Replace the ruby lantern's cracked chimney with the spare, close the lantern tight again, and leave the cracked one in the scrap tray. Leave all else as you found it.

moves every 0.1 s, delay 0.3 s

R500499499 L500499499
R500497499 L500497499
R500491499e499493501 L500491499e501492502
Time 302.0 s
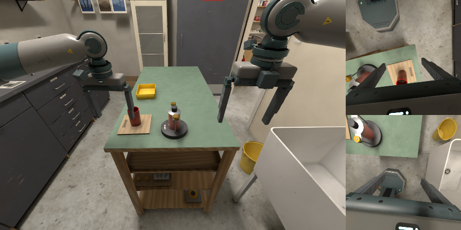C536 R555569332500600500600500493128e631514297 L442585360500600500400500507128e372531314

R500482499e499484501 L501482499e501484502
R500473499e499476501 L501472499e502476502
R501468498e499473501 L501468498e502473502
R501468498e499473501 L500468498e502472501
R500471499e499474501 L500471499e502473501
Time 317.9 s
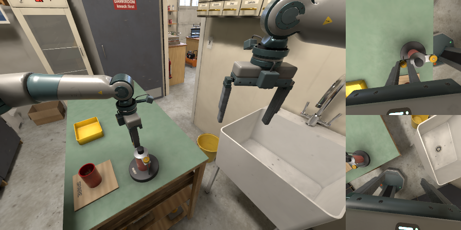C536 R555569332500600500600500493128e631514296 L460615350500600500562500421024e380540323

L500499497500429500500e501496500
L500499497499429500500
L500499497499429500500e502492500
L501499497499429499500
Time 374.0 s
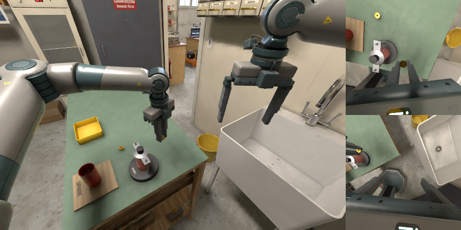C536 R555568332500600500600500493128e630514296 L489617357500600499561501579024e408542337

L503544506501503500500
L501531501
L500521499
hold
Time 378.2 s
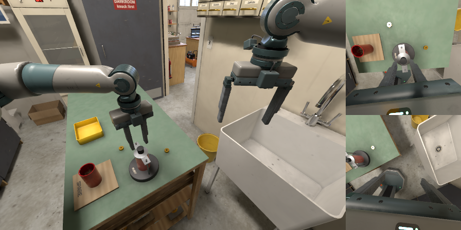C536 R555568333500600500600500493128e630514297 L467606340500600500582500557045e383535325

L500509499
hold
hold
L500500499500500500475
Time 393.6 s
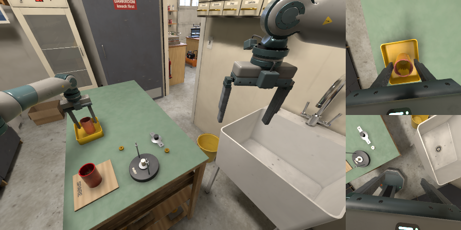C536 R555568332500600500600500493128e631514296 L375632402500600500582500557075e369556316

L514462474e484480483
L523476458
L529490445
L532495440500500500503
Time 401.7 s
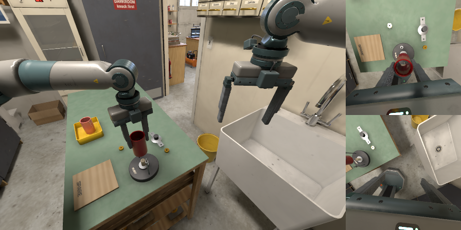C536 R555568333500600500600500493128e631514296 L467603340500600500582500557057e383535324

L500531498500500500500
L500523498
L500516499
L500512499
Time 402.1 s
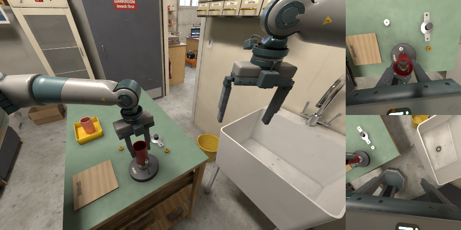C536 R555568333500600500600500493128e631514296 L467617340500600500582500557057e383542326

L500510499
L500508499
L500505499
L500502499
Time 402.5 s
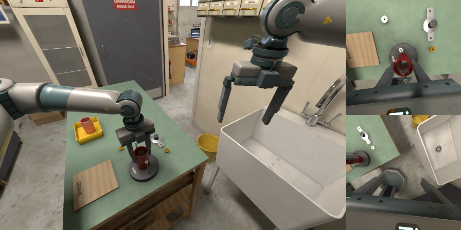C536 R555568332500600500600500493128e631514296 L467625340500600500582500557057e384547327

hold
hold
L500500499500500500518
hold
hold
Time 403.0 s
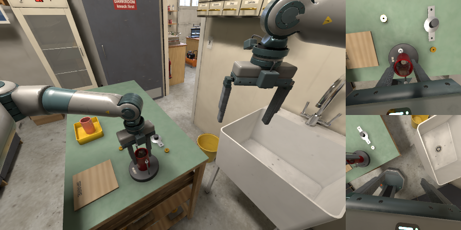C536 R555568333500600500600500493128e631514297 L467627340500600500582500557057e384548327

hold
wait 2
L500487499
L500474499
L500458499
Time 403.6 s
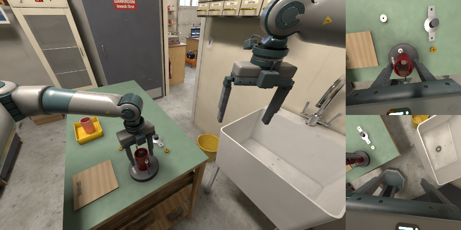C536 R555568333500600500600500493128e630514297 L467627340500600500582500557075e384548327

L500452500500500500495
L503454513e506473499
L506463527500500500492
L510477545
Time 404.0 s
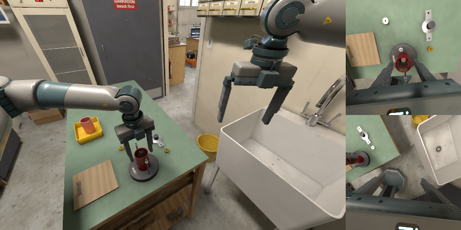C536 R555568332500600500600500493128e631514296 L467616340500600500582500557070e383542326

L512489555500500500492
L513500561
L513509561500500500497
L512524555
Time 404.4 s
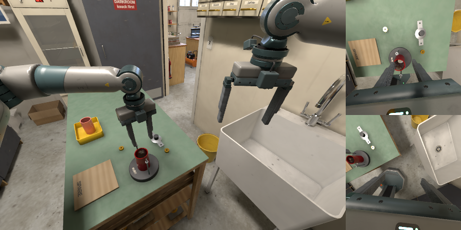C536 R555569333500600500600500493128e630514297 L470606353500600500582500557054e388537328

L510537549501500501497
L508547541
L507549535
L506543528
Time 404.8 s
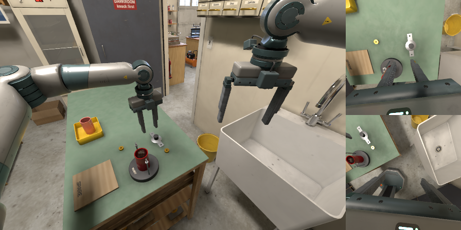C536 R555569332500600500600500493128e630514296 L474613372500600498582501557048e398542334

L504534520e516518507
L502520512
hold
hold
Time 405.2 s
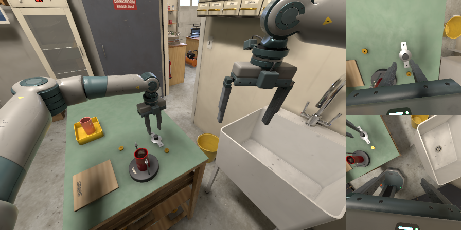C536 R555569332500600500600500493128e630514296 L476626382499600499582501557048e404549337

L500500499
hold
hold
hold
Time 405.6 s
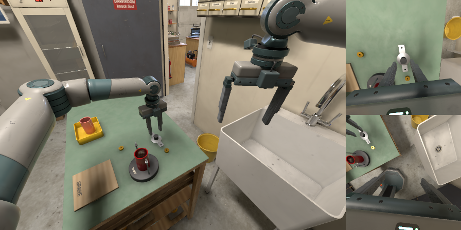C536 R555568332500600500600500493128e630514296 L477630384499600500582501557048e406551338

L500509499
L500519499
L500526499500500499500
L500525499
L499521499
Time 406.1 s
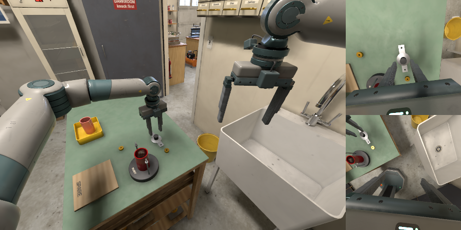C536 R555568332500600500600500493128e630514296 L477632384499600500582501557048e406552338

L499517498
L499510499
hold
hold
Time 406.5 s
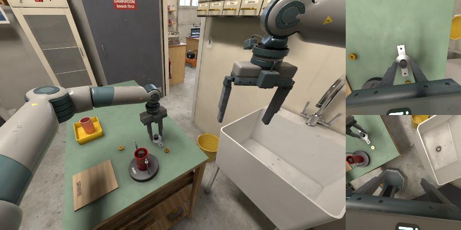C536 R555568332500600500600500493128e630514296 L477640384500600500582500557048e406556338

L500499499501500500473
hold
hold
hold
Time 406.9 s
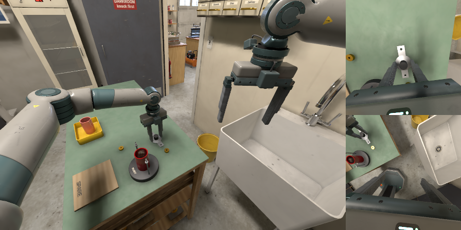C536 R555568332500600500600500493128e630514296 L477642384500600500582500557039e406558338

hold
L499499499500500500492
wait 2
L500488499
L500475498
L499459493
L497449487
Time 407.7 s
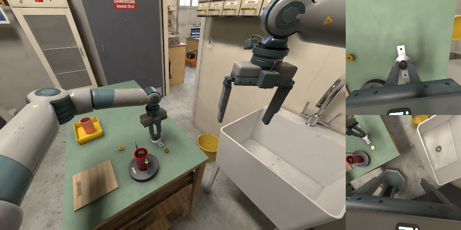C536 R555568332500600500600500493128e630514296 L477642384500600500582500557027e406558338

L496443481
L495442477
L494442475
L493444472e489468491
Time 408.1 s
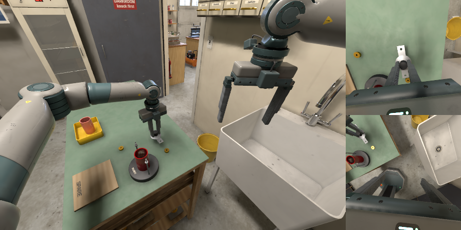C536 R555568332500600500600500493128e630514296 L476629382500600501582499557027e403549336

L492452464e485472489
L491463455e481477487
L488478446e475486485
L487489441
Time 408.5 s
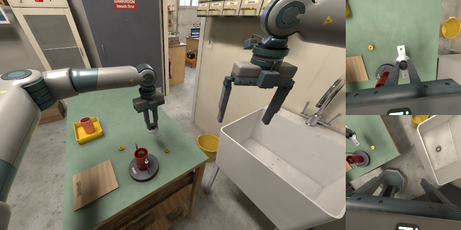C536 R555568332500600500600500493128e630514296 L474612375500600501582499557027e399542334

L486497440
L487499443
L490500453
L493500464
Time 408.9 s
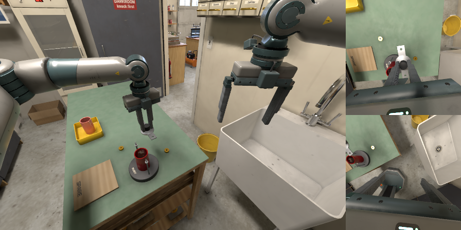C536 R555568332500600500600500493128e630514296 L471602356500600502582499557027e388534327

L496500478
hold
hold
hold
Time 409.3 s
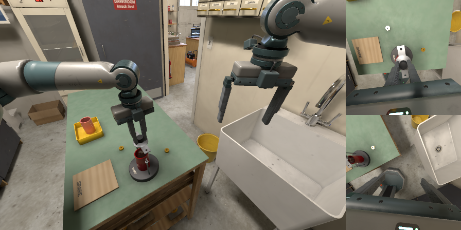C536 R555568333500600500600500493128e631514297 L467602341500600501582499557027e384534324

hold
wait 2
L500508498
L500517499
L500521499
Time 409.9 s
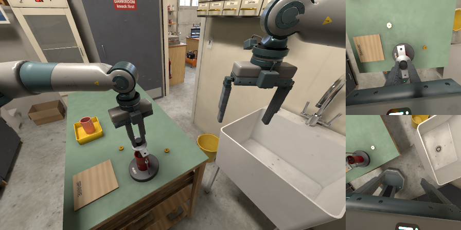C536 R555568333500600500600500493128e631514296 L467603340500600500582500557027e383534324

L500518499
L500513499500500500500
L500510499
L500509499e500503501
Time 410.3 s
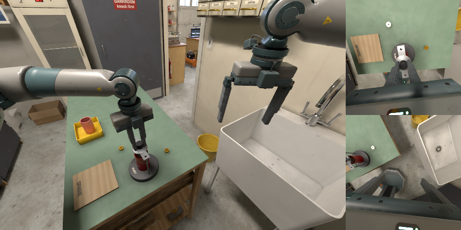C536 R555568333500600500600500493128e631514296 L467609340500600500582500557027e383538325

L500509499
L500509499
L500508499
hold
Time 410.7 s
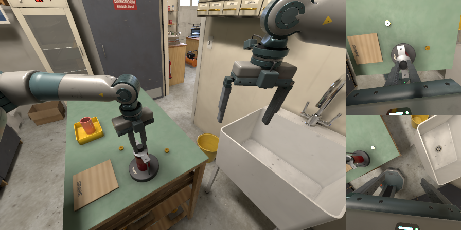C536 R555568333500600500600500493128e630514296 L467612340500600500582500557027e383539325

hold
hold
hold
L500500499500500500515
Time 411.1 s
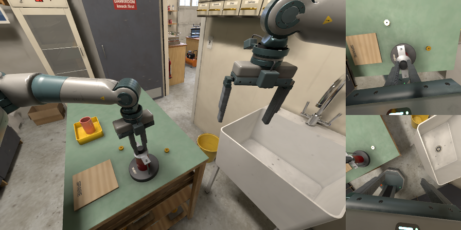C536 R555568333500600500600500493128e631514296 L467615340500600500582500557027e384540326

hold
hold
hold
hold
hold
